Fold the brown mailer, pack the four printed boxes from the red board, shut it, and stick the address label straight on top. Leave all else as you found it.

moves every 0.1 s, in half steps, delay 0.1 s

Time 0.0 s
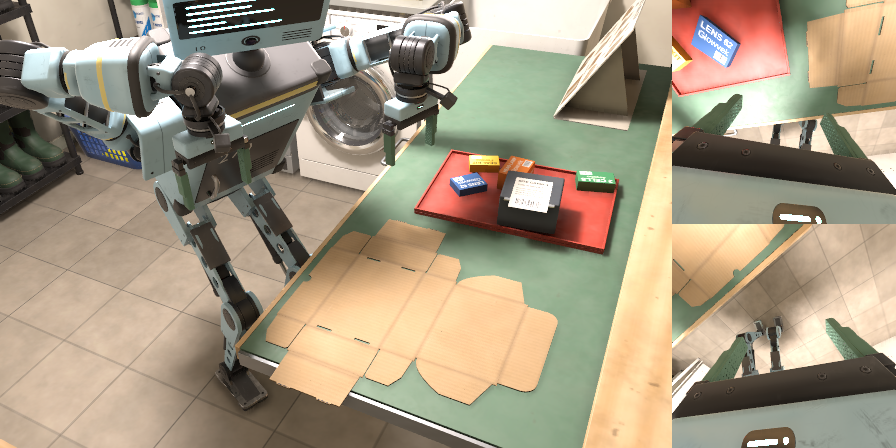C536 R440657493500600500424500435110e364601504 L533673549501600500424500435110e560630619

hold
R500496500 L500496500e502506498
R500486500e499484506 L500484500e505514493
R500472502e499468508 L500472500e505510491
R500460502e499458510 L500460502e503498490
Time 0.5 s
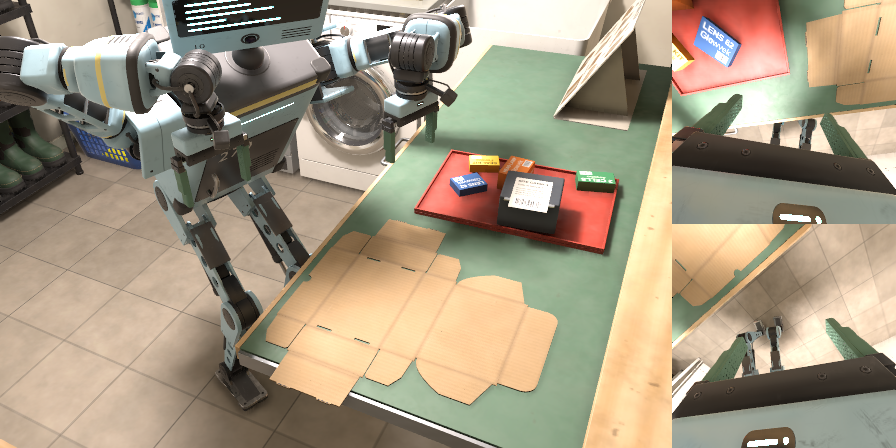C536 R440652493500600500424500435110e364597505 L533668549501600499424500435110e561632618

R500450500e499454512 L500450500e499492490
R500448500498500500500e499456510 L500448500498500500500e497486490
R500454500e499458508 L498456500e497480494
R498460500500500500500e499458508 L500462500e497476494
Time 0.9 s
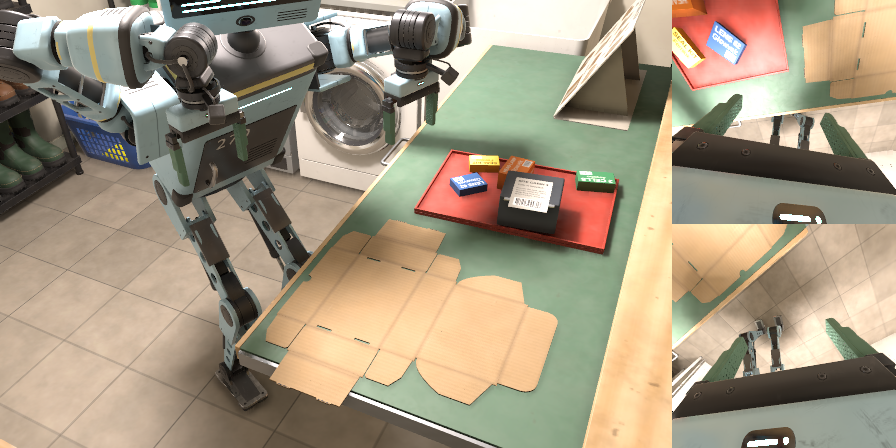C536 R440641493500600499424500435110e364588507 L533658549501600499424500435110e561629616

R498460500e499458508 L500460500e495474493
R500462500e499460506 L500460500e495472495
R500462500e502460504 L500462500e495472495
R500462500e499458506 L500462500500500498500e494472497
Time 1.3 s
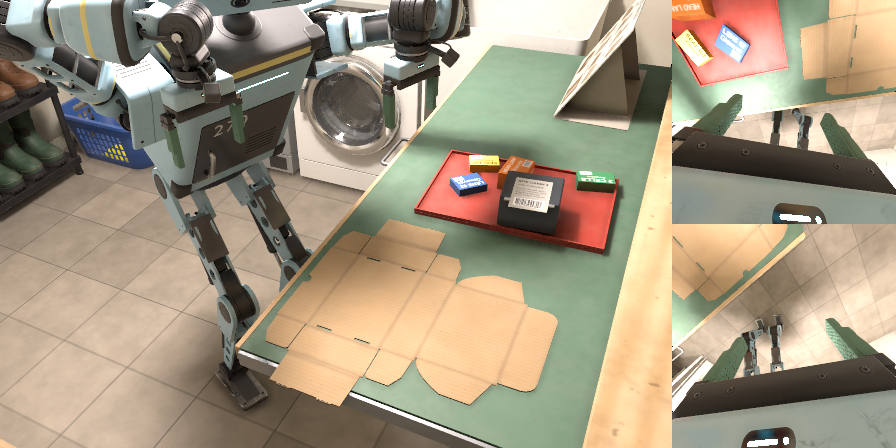C536 R440634493500600499424500435110e364579509 L533650549501600499424500435110e560623616

R500458500e499456506 L500458500e494470497
R500460500e501456506 L500460500e494470497
R500460500e501456506 L500460500e494470499
R500462500e501456506 L500462500e492472499
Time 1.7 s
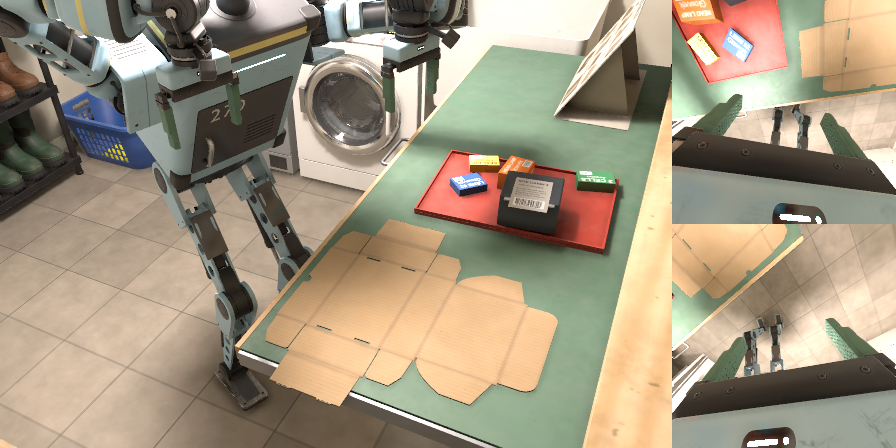C536 R440624493500600499424500435110e364569510 L533641549502600499424501435110e558616615

R502468498e502458504 L500470500e492476499
R502482498e504462500 L500484498502500502500e494482501
R502496498502500500500e504478498 L500496498e496496500
Re502496496 Le498506498
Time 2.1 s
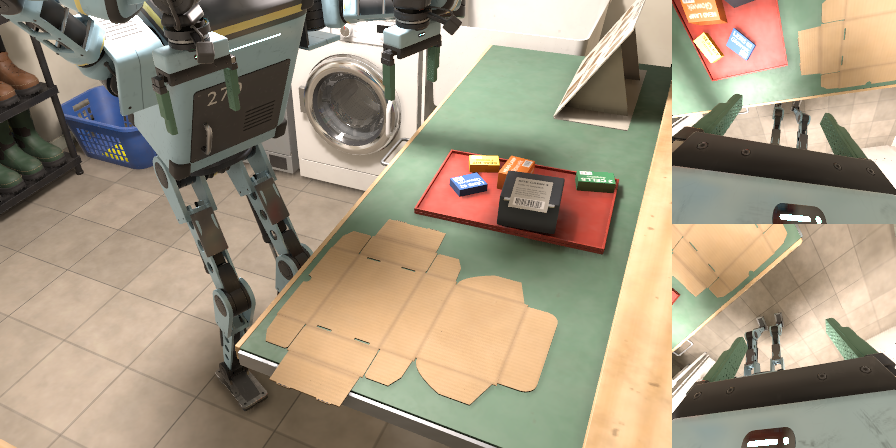C536 R440620493500600500424500435110e365561511 L533636549501600499424500435110e557612615

L500504500
L500496500
hold
hold
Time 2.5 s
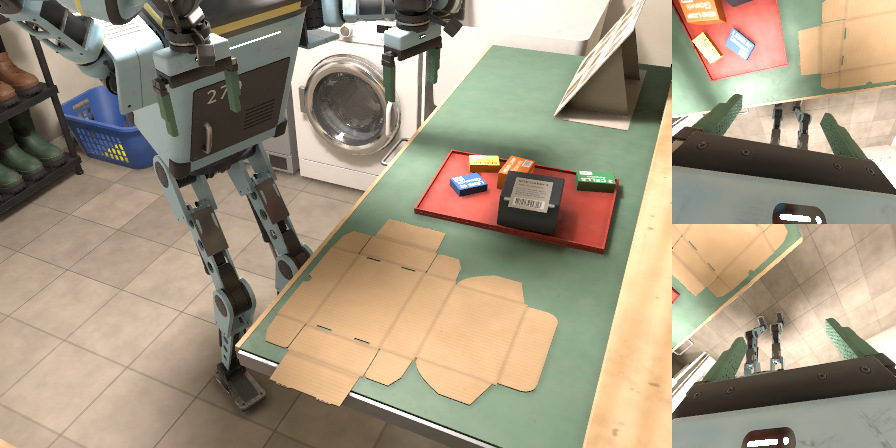C536 R440620493500600500424500435110e365561510 L533637549501600500424500435110e557613615

B501498501
B504493503
B508488506
B511482509
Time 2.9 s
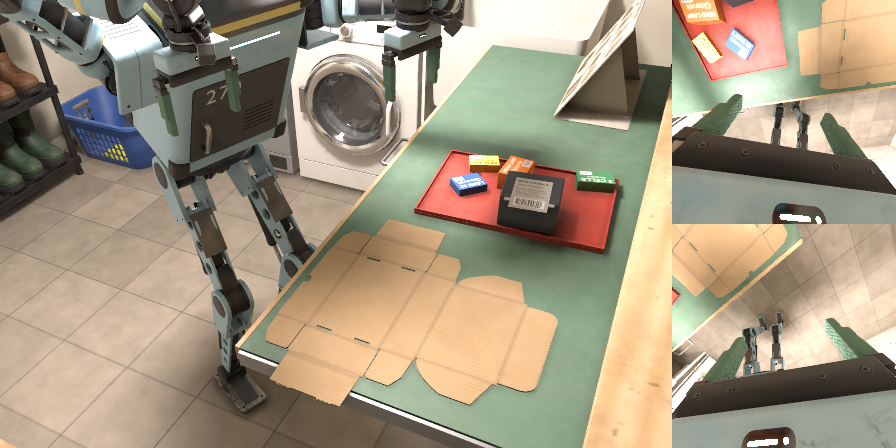C536 R441620491500600500424500435110e365561507 L533637547501600499425500434110e556613613

B514477512
B517473514
B519470515
B520468516
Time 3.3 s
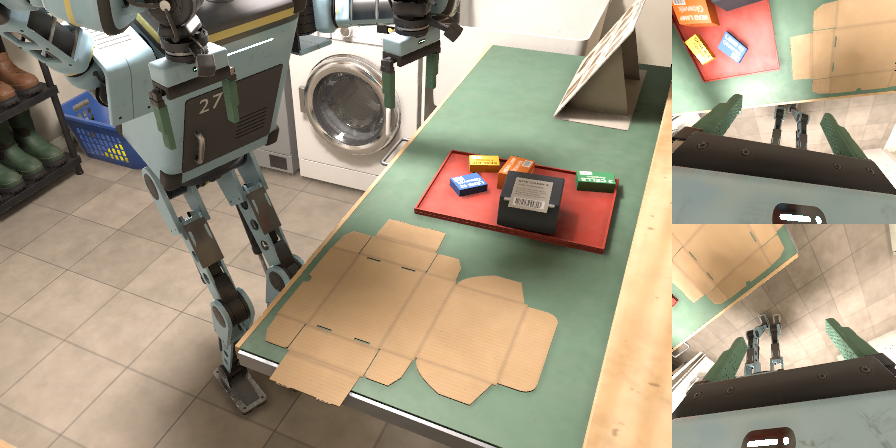C536 R442620476500600500427500431110e365561491 L531637537501600500428500431110e552613605

B522466518
B523465518
B522465518
B521466518
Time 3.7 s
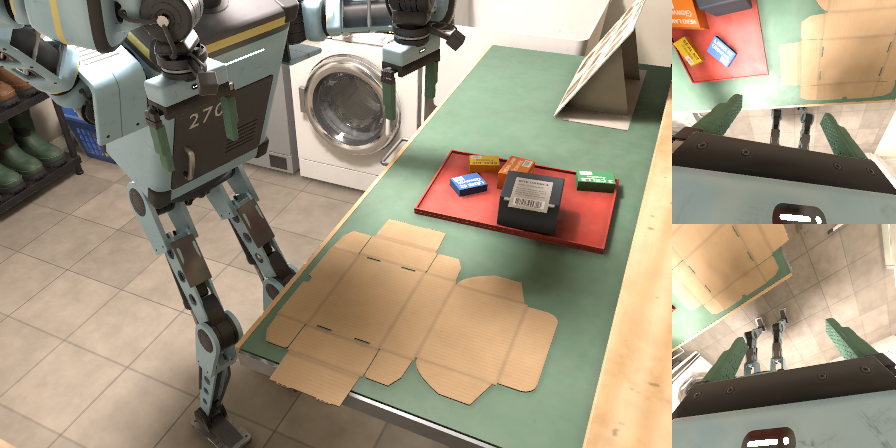C536 R444620462500600500431500428110e367561471 L530637527501600500431500427110e547613595

B520468517
B519471515
B517474513
B514478511
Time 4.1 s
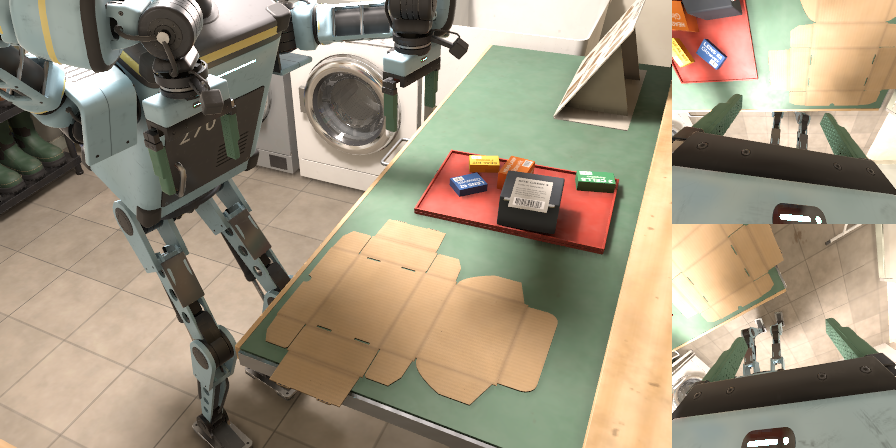C536 R447620448500600500434500425110e369561454 L530637517501600500435500424110e543613586

B510483509
B507488506
B504493503
hold
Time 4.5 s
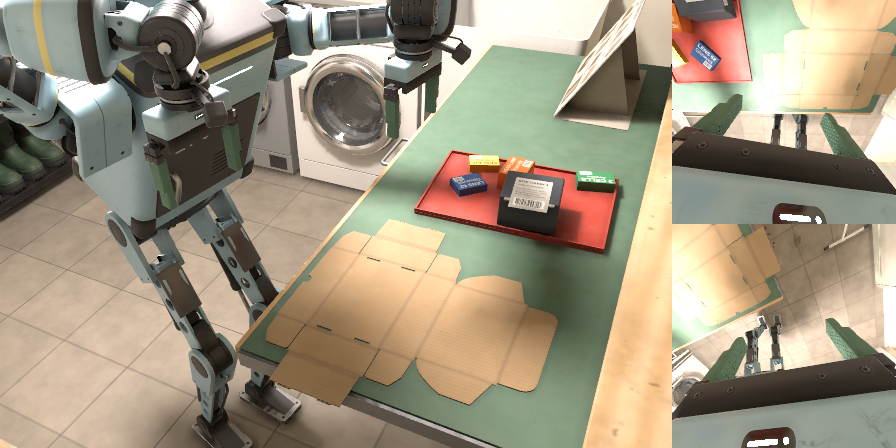C536 R448620442500600500436500423110e370561446 L530637513501600500436500423110e542613582

hold
hold
hold
hold
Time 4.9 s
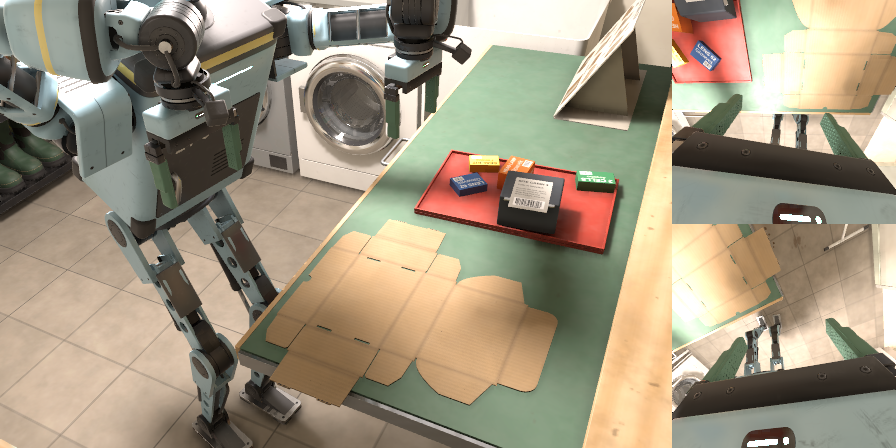C536 R448620443500600500436500423110e370561446 L530637513501600500436500423110e542613582

hold
hold
R498498496500500498500
R495498489502502496500
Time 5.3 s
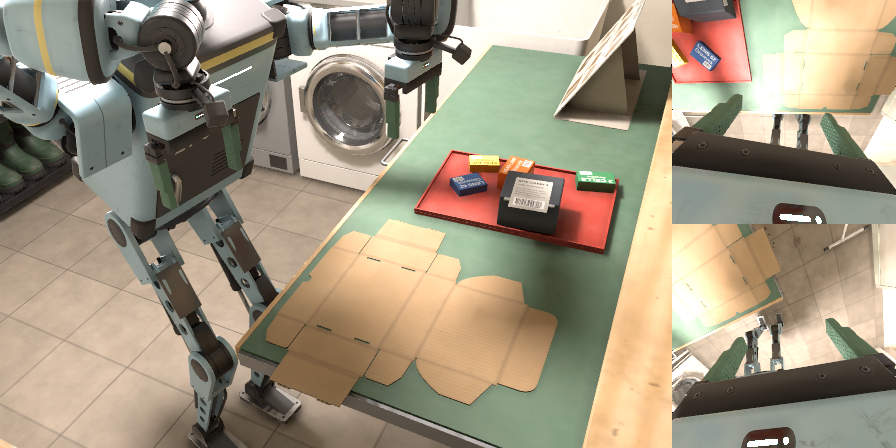C536 R448620442501600500436501423110e370562446 L530637513501600500436500423110e542613582

R490498483503504494500
R488496478503504492500e476506497
R485496474503506490500e470508498
R483496470503506488500e464514496
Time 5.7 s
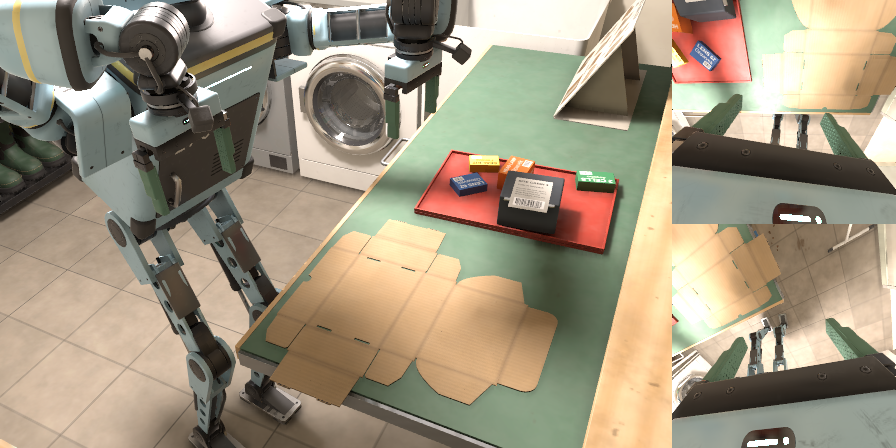C536 R445619437508600503433507426110e365564445 L530637513501600500436500423110e542613582

R480498465506506487500e461522491
R476498461508508485500e455526491
R475502459508508483500e451530490
R473504457508508481500e449536490
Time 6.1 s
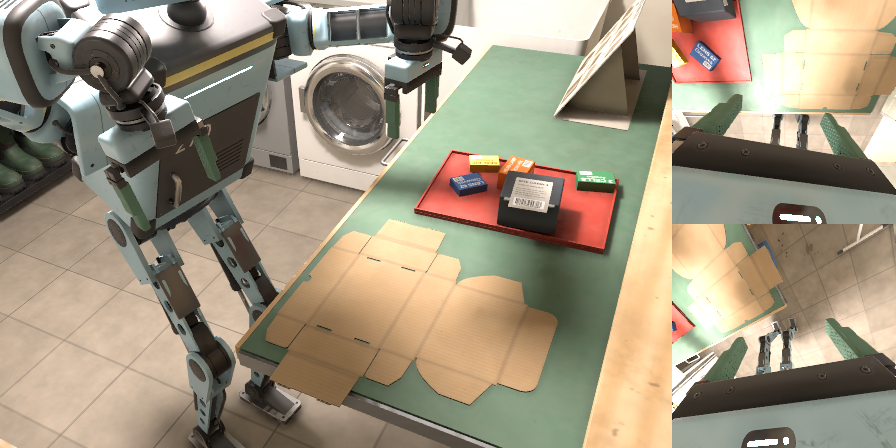C536 R441619429519598507431518430110e355569443 L530637513501600500436500423110e542613582

R471508454509508479500e447542492
R469514454509508479500e447550490
R469518456509506477500e447556490
R473524457511506475500e449560490
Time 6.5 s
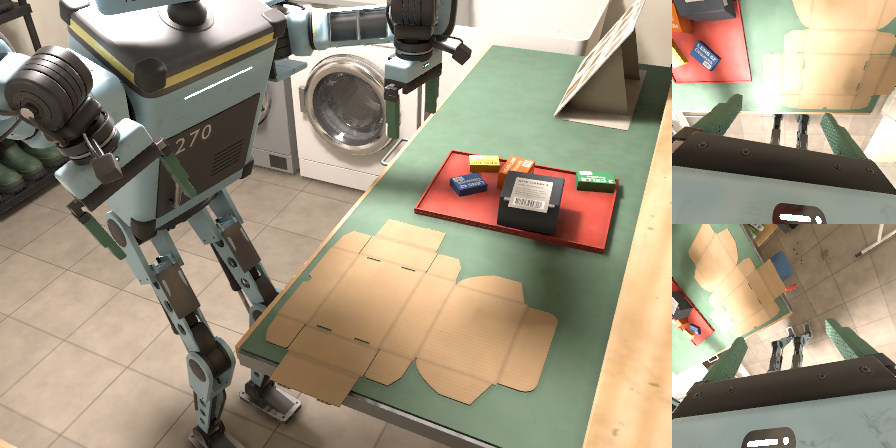C536 R433622418538592513432537437110e343580441 L530637513501600500436500423110e542613582

R477532459513506473500e453570488
R482536462511504473500e459576487
R488544466511504473500e465584486
R495550471513502471500e471588487
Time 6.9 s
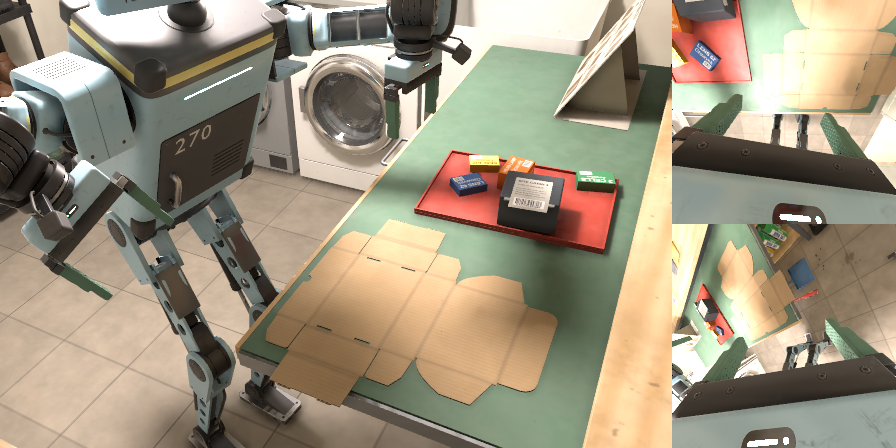C536 R430631409557580520440557443110e334597438 L530637513501600500436500423110e542613582

R507558479513500471500e481590488
R518560486513498471500e491594487
R529564493513496471500e504600484
R538564498509492473500e514600486 Le500496502
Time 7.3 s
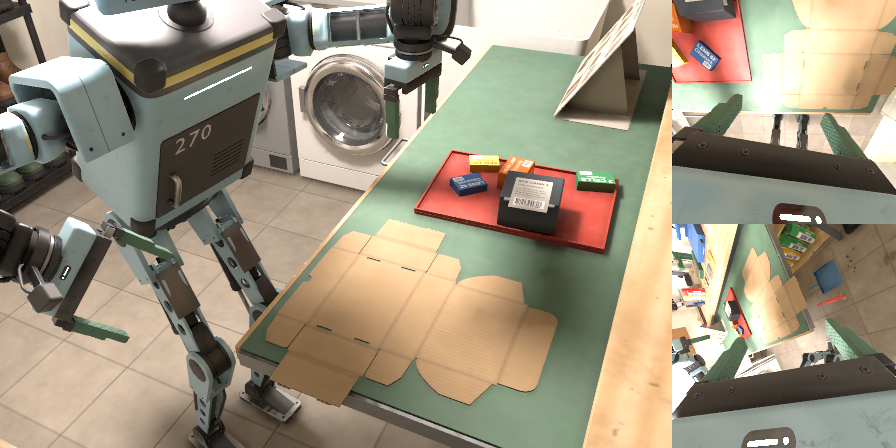C536 R434644406572563529456574449110e332618435 L530636513501600500436500423110e542613582

R546574501505488476500e528600485
R550580500496482479500e542592483
R550582500488476484500e552574482
R552588504481470492500e560564483
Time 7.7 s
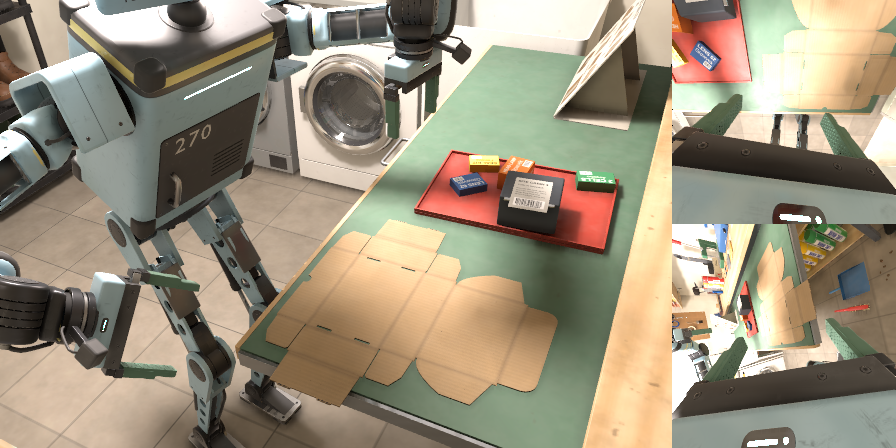C536 R445662406575554538476576440110e340638431 L530637513501600500436500423110e542613582

R553582508476466495500e569552482
R559578515474462497500e575542481
R564572522472460497500e581532481
R567564528470456498500e584522484
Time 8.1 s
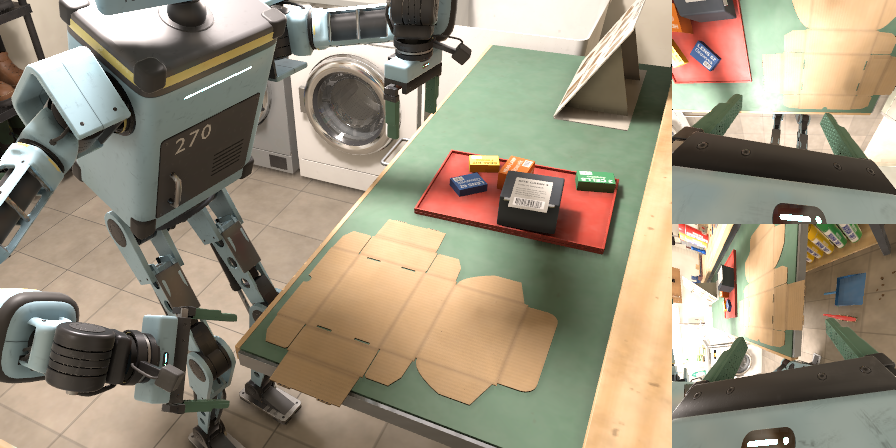C536 R458679410564561548499562422110e357648427 L530637513501600500436500423110e542613582

R567554530468454500500e588510484
R565548530468452500500e590500486
R561538527468452500500e590490488
R555530525466452502500e590482490
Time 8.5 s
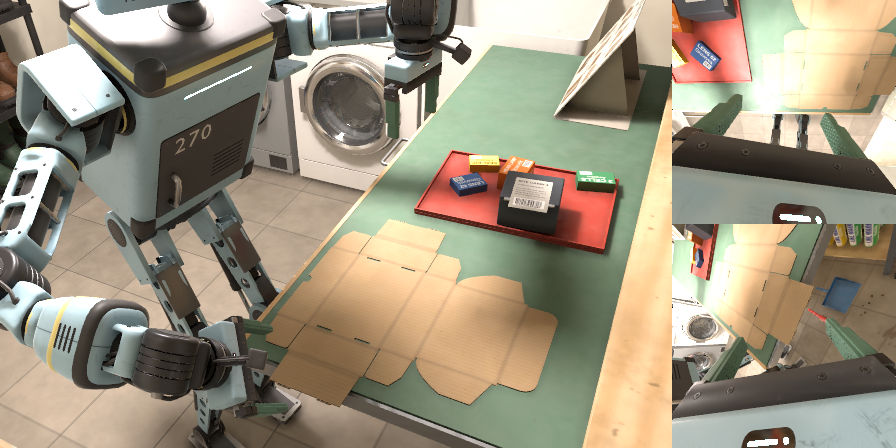C536 R471688416547571552526545414110e377649424 L530637513501600500436500423110e542613582

R552522518465452504500e587474494
R549512514465452506500e587468498
R545506509465454508500e582464504
R545500507467458506500e578460507
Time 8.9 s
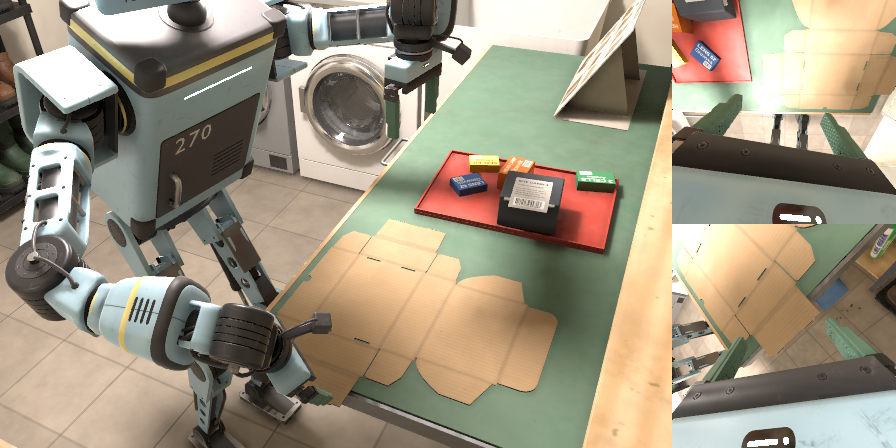C536 R482691419526586544556524420110e396642424 L530637513501600500436500423110e542613582

R545496507469462506500e573460511
R545492507471466507500e571460514
R543490507473472507500e566460518
R541486509475474507500e560462521
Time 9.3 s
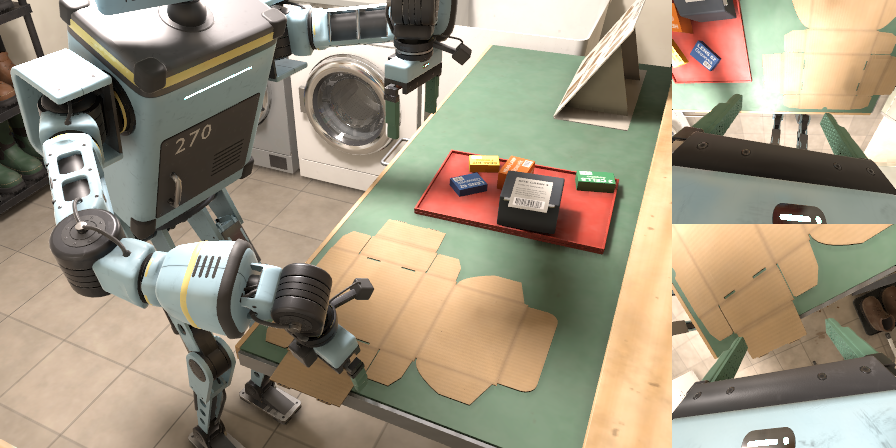C536 R491690421512595529574511434110e412633427 L530637513501600500436500423110e542613582

R539484507475478507500e554464522
R536484504477480505500e548466522
R532480502479482504500e544468519
R526480499481486504500e538472519
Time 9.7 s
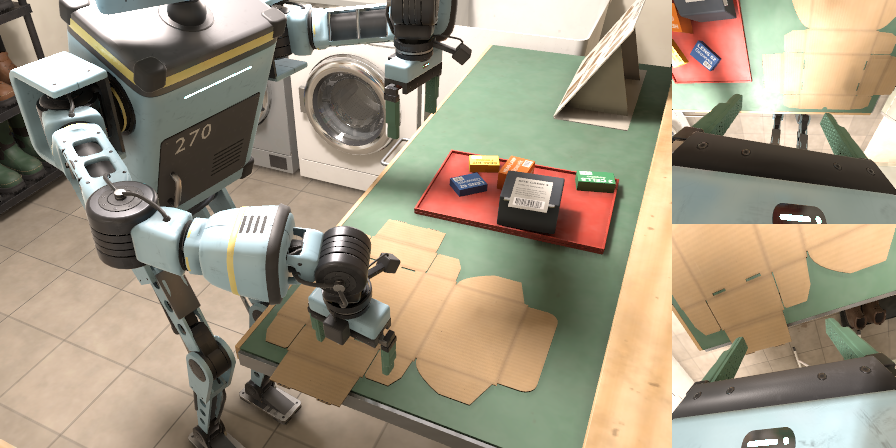C536 R499686422504599514584504446110e423626432 L530637513501600500436500423110e542613582

R522482499483488504500e530476518
R518482498486490502500e522478515
R514488498488492503500e518484514
R510488497492494501500
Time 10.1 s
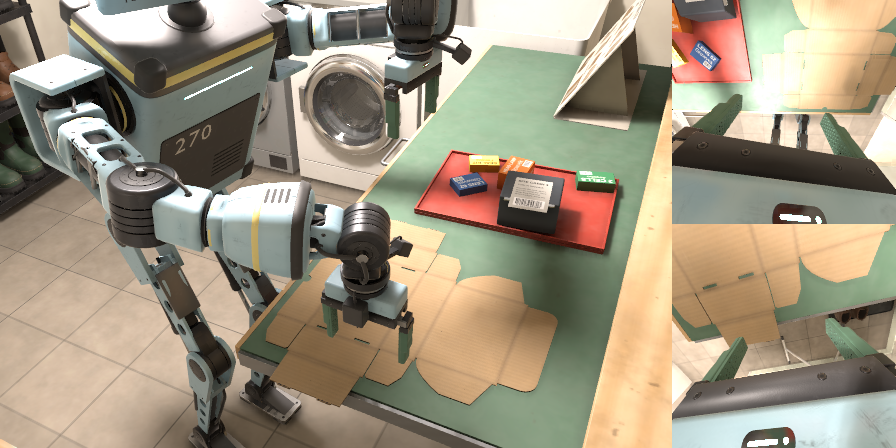C536 R504682421500600502588501453110e429621435 L530636513501600500436500423110e542613582

R506494501494496501500
hold
hold
hold
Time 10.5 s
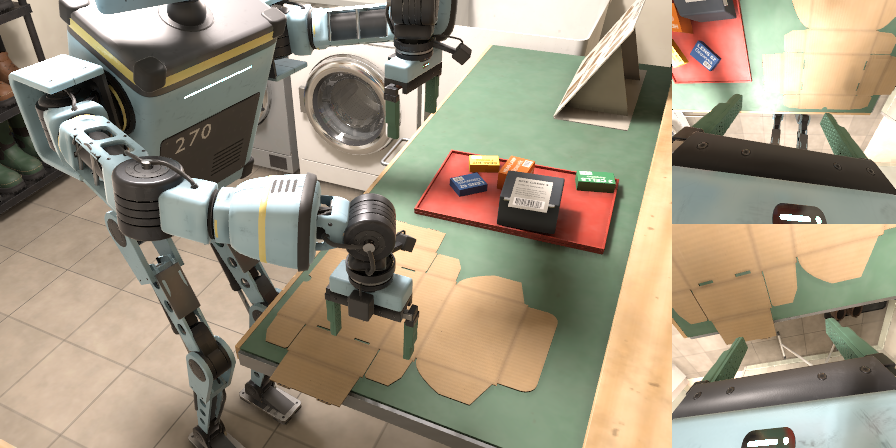C536 R504682421500600500589500454110e429621436 L530637513501600500436500423110e542613582

R500500498500500500473 L466504478491496521490e500502498
R502500500500500500460 L431506456481490542478e500504498
R502500500500500500460 L414498447478486550500e501516494
R500498500500500500460 L410486447479482556486e499532488
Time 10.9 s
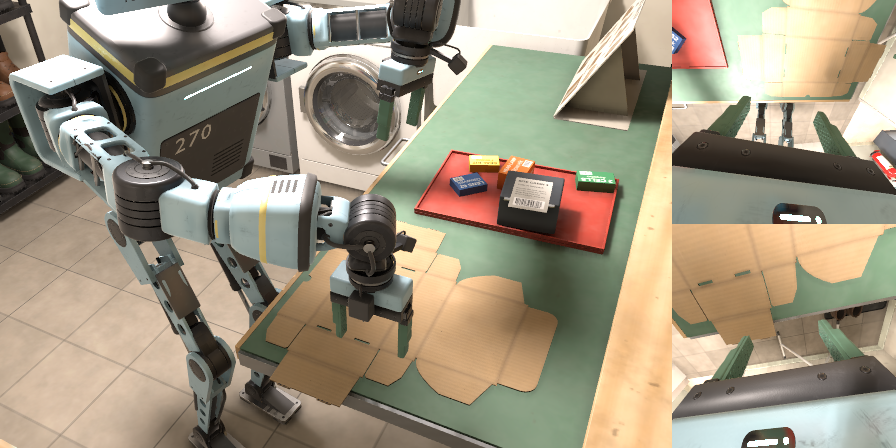C536 R505682421500600500589500454070e430621436 L515637504472595486447473420081e542614581

R498502500502500500460 L410474445483478562500e500542486
R500500500502500500460 L414456442484472569486
R500502500500500500460 L423444439487468573500
R502496500500500498466 L435428438491464575486
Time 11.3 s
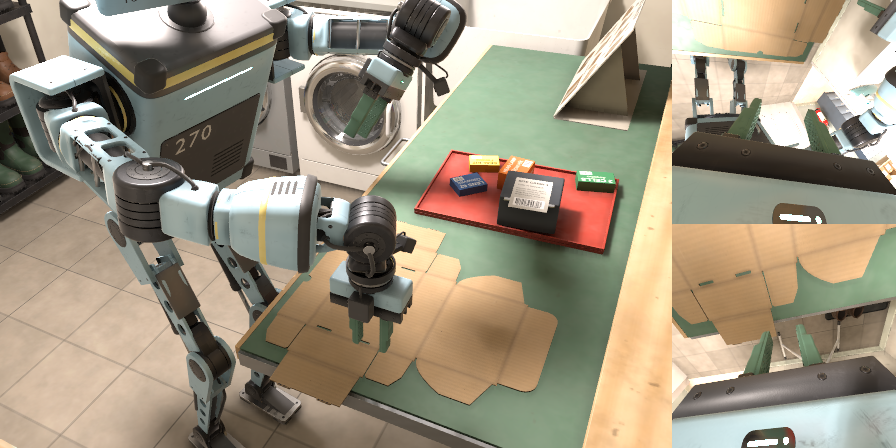C536 R505682421500600500589500454019e430621436 L499629492439572469480447417061e541623578

R500500500500500500500 L453420436497458578500
L474412430500454583484
L501410428506452587500
L525412424510450590483e494532497
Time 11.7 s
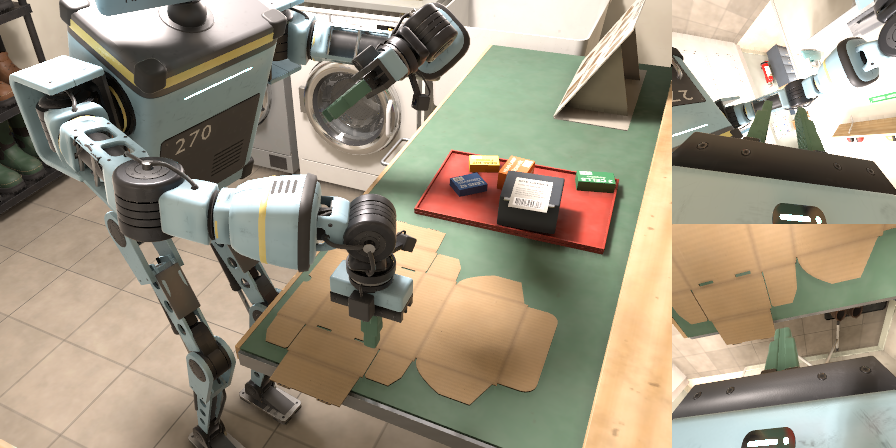C536 R505682421500600500589500454000e430621436 L494608475423523441547459422024e540632575

L553424424516448588500
L577438427519446591483
L601462429525442594500
L616482435528442590500
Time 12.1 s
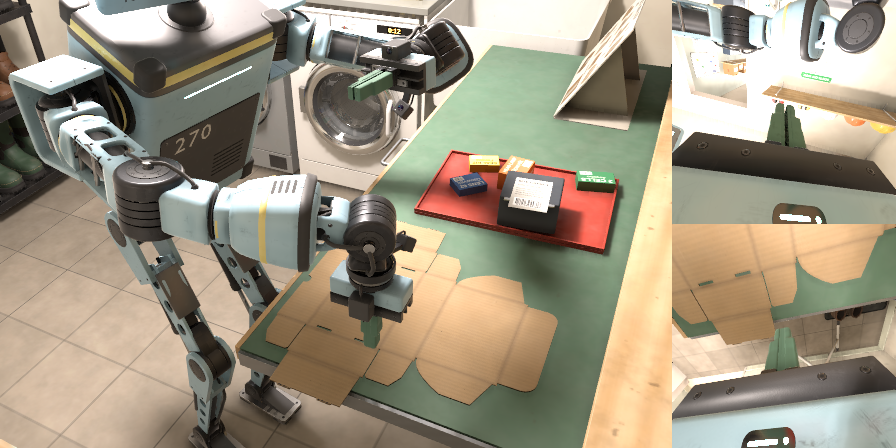C536 R505682421500600500589500454000e430621436 L512597460450490414585517449000e540635577

L613504451525450577500
L601524466523456565500
L594534473523460559500
L588542484523462557500
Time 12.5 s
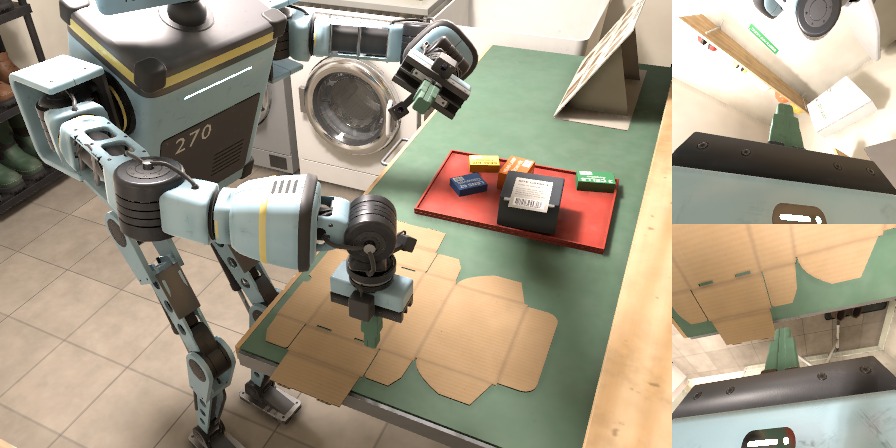C536 R505682421500600500589500454000e430621436 L531601453482489402578559479000e542621582

L584554492524462553500e492392513
L583560498524462551500e486406502
L582576504528460554500
L583596516533456558500
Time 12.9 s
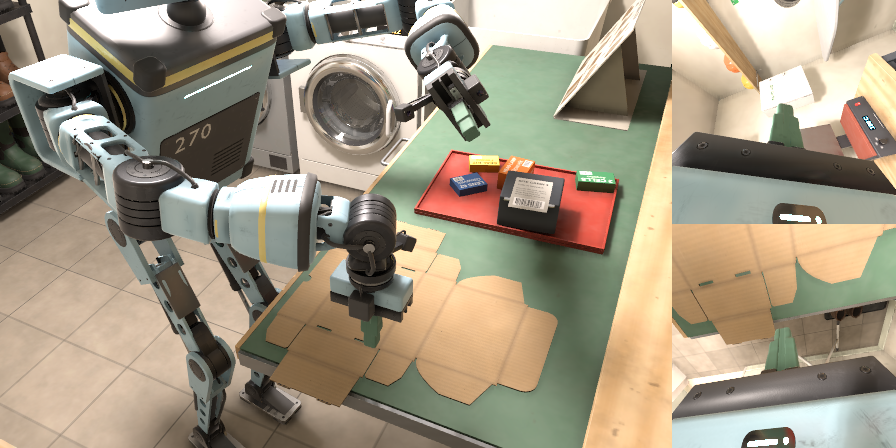C536 R505682421500600500589500454000e430621436 L548615452511505401549587510000e540601583

L579608527537454563500
L566620542539452563500
L552626556543450561500
L536598553535458548500e442430447
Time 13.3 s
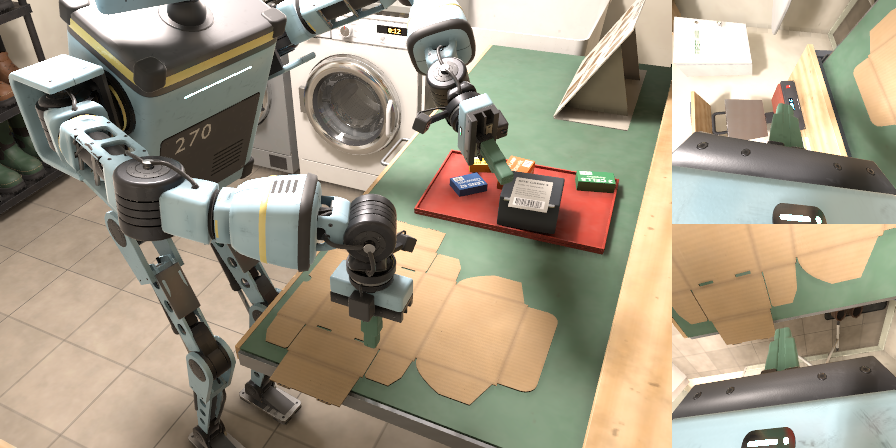C536 R505682421500600500589500454000e430621436 L563640461532543416495590544000e530583574

L518556538523472529500e469468472
L505542529518484518500e489492489
L501538526516486518500e496498496
L499536524514486518500e498500496
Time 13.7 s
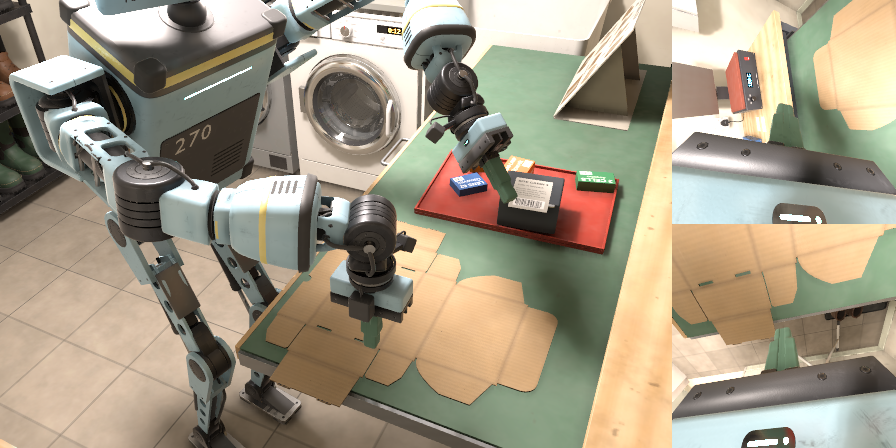C536 R505682421500600500589500454000e430621436 L565652469536562430469579553000e527580571

L497536524512488518500e500502498
L499538526514486518500e506510501
L498542532518482520500e517522510
L487570563530472534500e535546524
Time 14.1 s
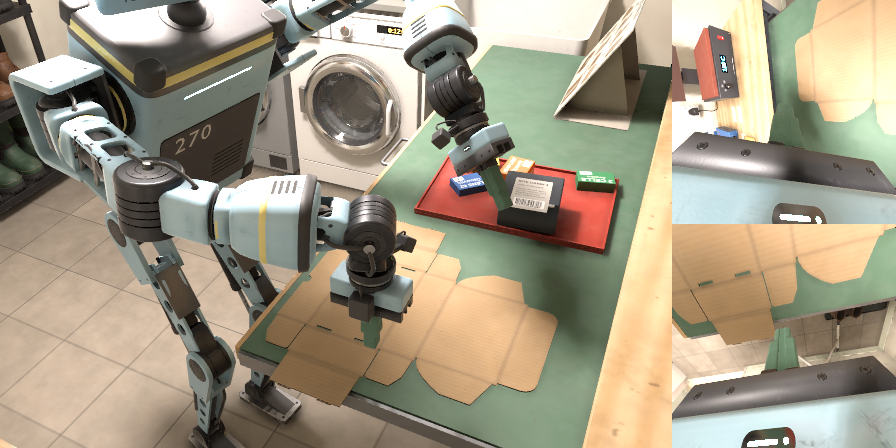C536 R505682421500600500589500454000e430621436 L565659474534572440455569557000e529582572

L473592593545462548500e546568536
L459586608550460550500e542572533
L449568609551462548500e535570528
L444550602549466544500e522550517
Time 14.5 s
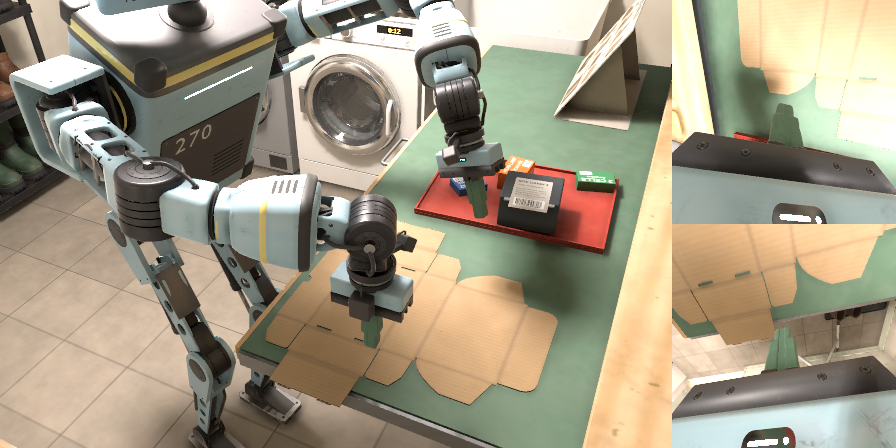C536 R505682421500600500589500454000e430621436 L557677496516596478420525555000e537597579

L449534591544472535500e510528503
L470512551526484519500
L490504515509494507500
hold
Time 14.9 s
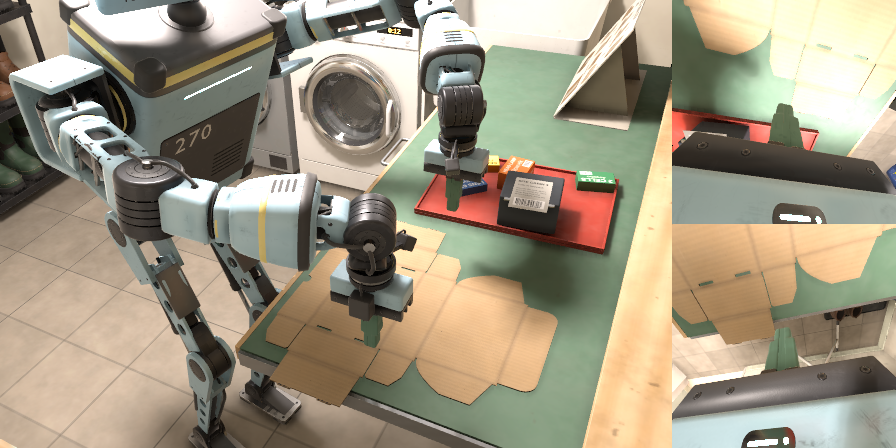C536 R505682421500600500589500454000e430621436 L550682509500600500411500546000e539601580

L502500498
hold
hold
R498532496 L504534498
R497566490500502500500 L506568499
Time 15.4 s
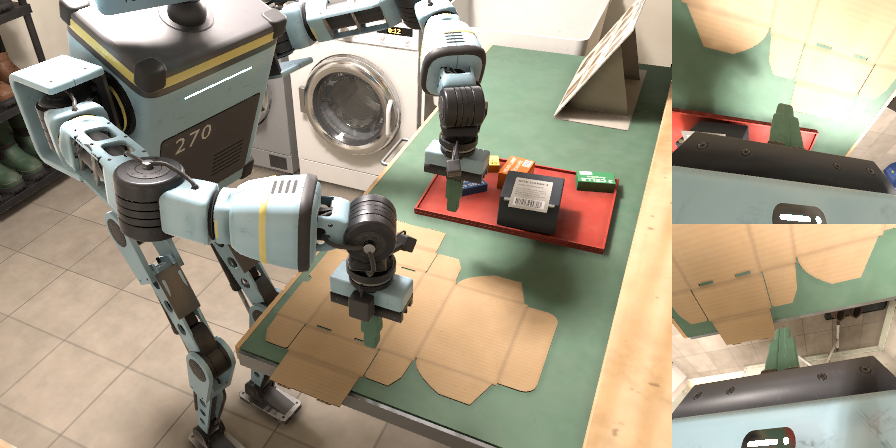C536 R504684421500600500589500454000e430622436 L550684508500600500411500546000e539602579

R497580490 L506582499e509558489
R501574490500502498500 L508576497e507558491
R498566496 L504568500e503546488
R498554498 L502556498e499532488
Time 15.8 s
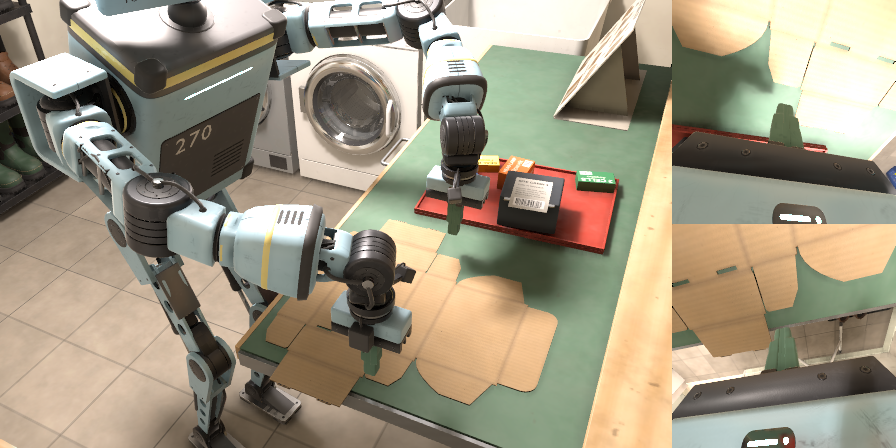C536 R504699419500600501588500452000e431631438 L552700508500600500411500546000e540614576

R498538498 L500540500
R500524498 L500524500
R500518502 L500518500
R500516502 L500516500
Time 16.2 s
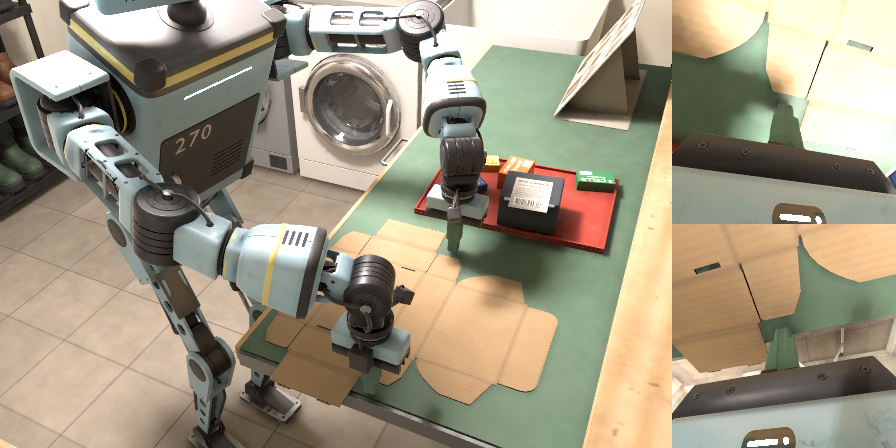C536 R504707419500600501588500452000e432635439 L552708508500600500411500546000e540618575

R500510500
L500508500
hold
hold
R505502507 L495506493
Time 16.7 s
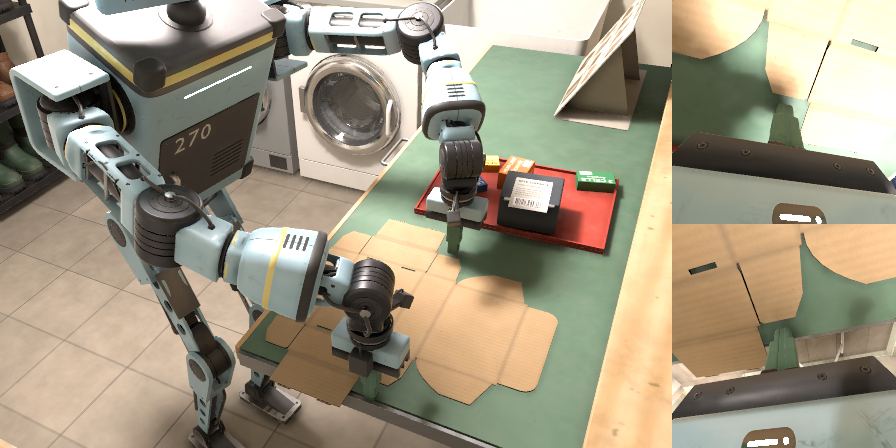C536 R504708419501600500588500452000e432635440 L552708508500600500411500546000e540618575

R509502513 L490504485
R513502524 L483502474500502502500
R513502524e511492507 L481502472498502500500
R508502517e509492505 L490502481491500487500
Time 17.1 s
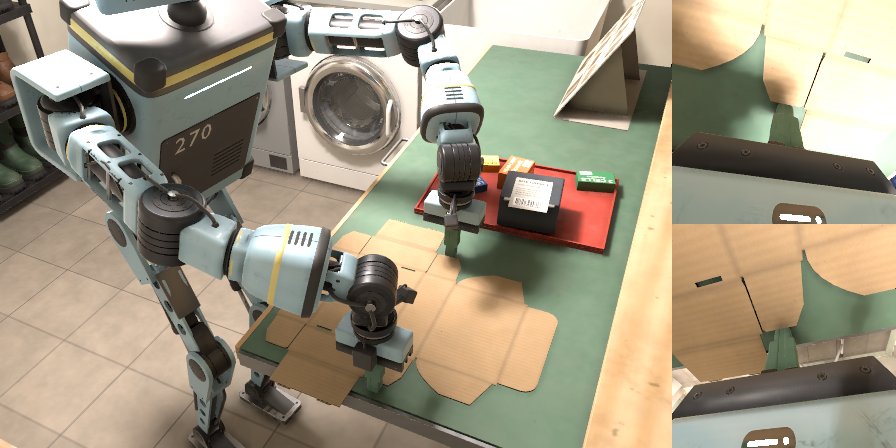C536 R505708422500600500588500452000e433635440 L550708505501600501411501546000e539618572

R508502515502498500500e505500505 L492500483483502476500
L492500485479502471500e506490519
L492500485479502469500e507504523
L492500485479502471500e507512523
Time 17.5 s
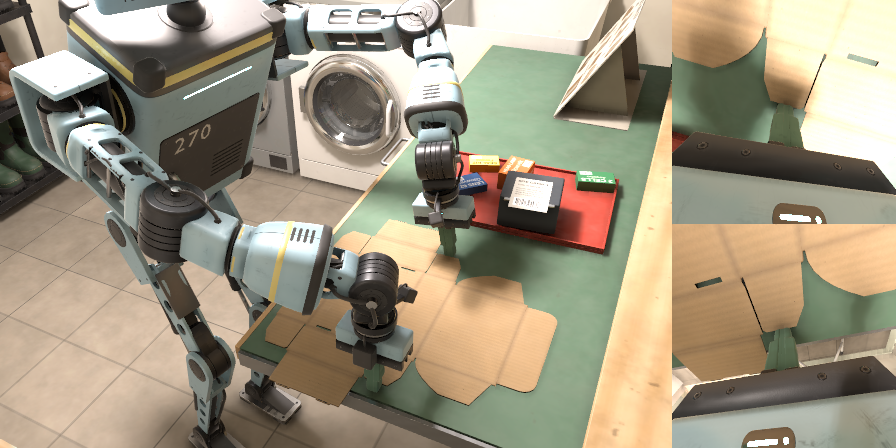C536 R505708422499600498588500452000e434634441 L550708505524597491415526545000e540615576

L492498485479502473500e506518517
L490492485484502484500e506514517
L490482483e504506515
L486470478496504504500
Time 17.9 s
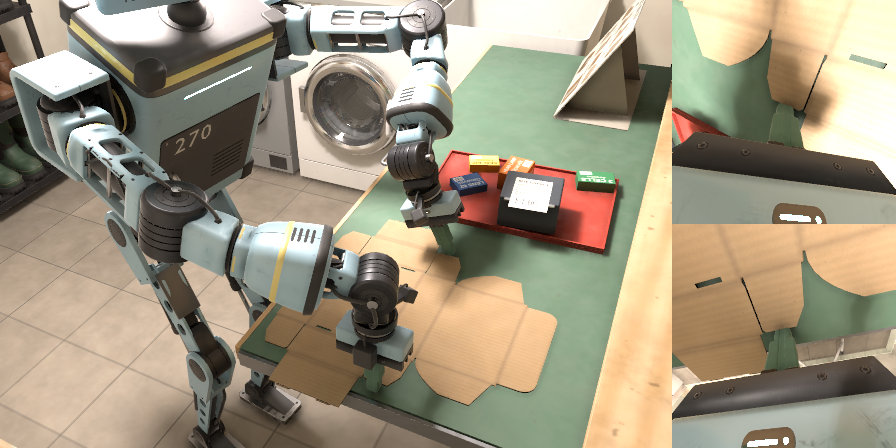C536 R505708422499600498588500452000e434634441 L550705505538591483419541542000e541618579

L483464472
L478464463499504512500
L471466452504504521500
R509502513 L465482439507504527500
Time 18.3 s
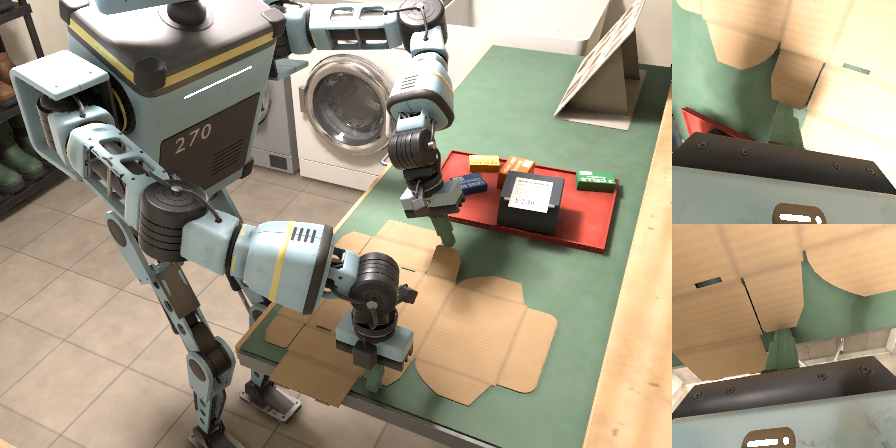C536 R506708423499600499588500452000e434634441 L546697498529595486416532544000e540614576

R502502500 L469500442513502530500
R499502494 L476512451514500532500
L479524459515500530500
L478538461511502525500
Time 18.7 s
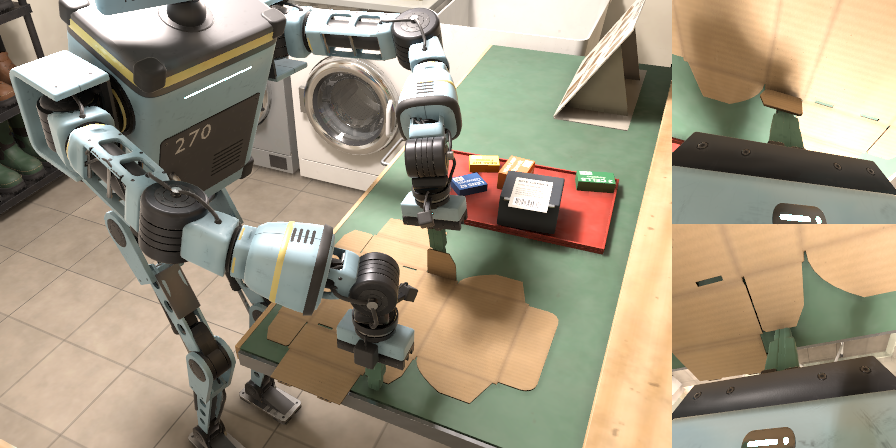C536 R506708423500600500588500453000e434635441 L541700489509599496412510546000e536620563

L480542463508502521500e472540448
L488538478505500511500
L496522496
L514496522
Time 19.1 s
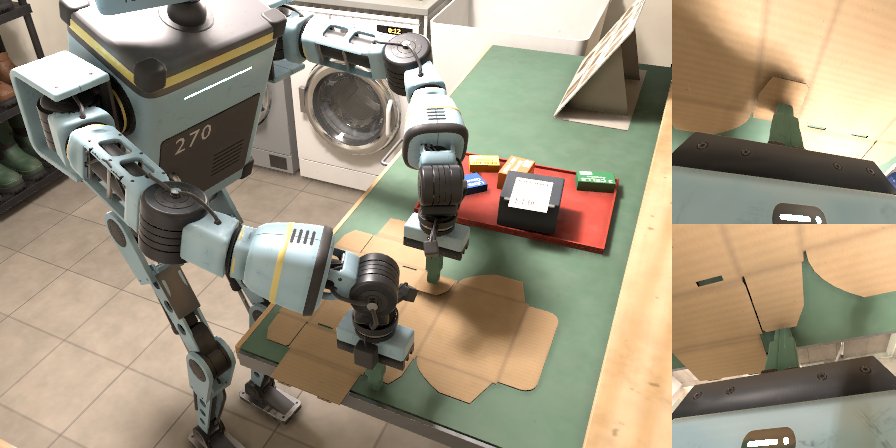C536 R506708422500600501588500453000e434635441 L539706484500600500412500547000e532626556

L525484547
L530490552
L525506541
L510518517
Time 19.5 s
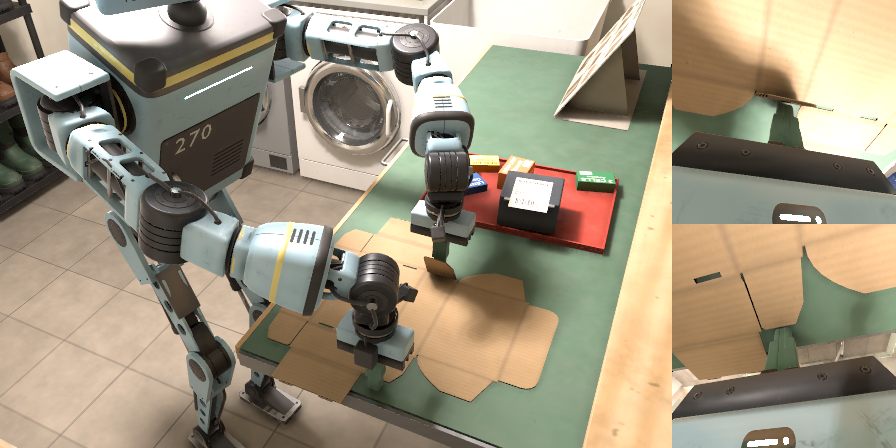C536 R506708422500600500588500453000e434635441 L544706494500600500412500547000e537625566

L496520496
R504502504 L487514476e487504474
R505502509498500498500 L484504468
R505500507491500487500 L489500477
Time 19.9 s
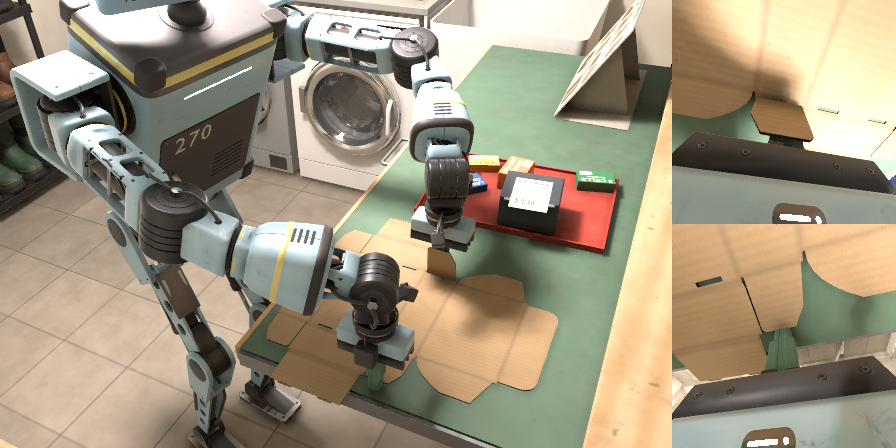C536 R506708422501600498588498452000e433634440 L543708491501600501412500547000e535626562

R509500511487498472500
R509498513486498466500
R508500515486498466500
R508500515488498466500
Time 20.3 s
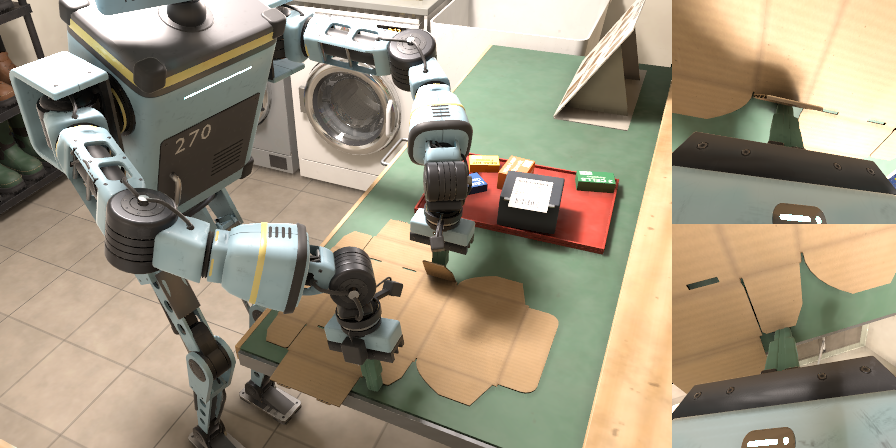C536 R506708422521597485585475453000e421632431 L542708490501600502412500547000e534626561

R508498517490496467500
R508490517494496479500e473490487
R510480519
R513470524
